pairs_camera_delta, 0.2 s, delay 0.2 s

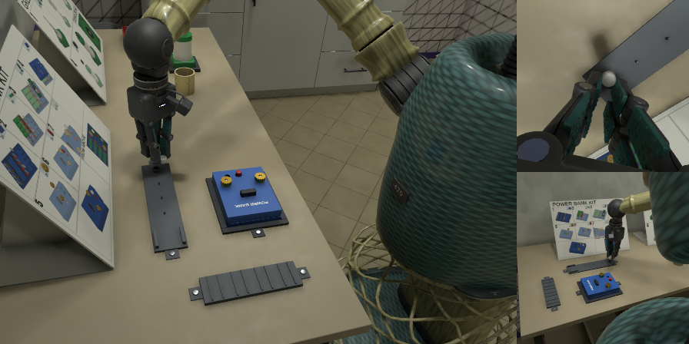R -216 -48 917, -9 78 62, -63 44 -65, 14. Camera 609, 9 -78 -62

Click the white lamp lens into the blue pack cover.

position x=+92 y=+8 z=-18 rotation rx=+0.1 ry=-0.2 rz=-0.3 grip=-14
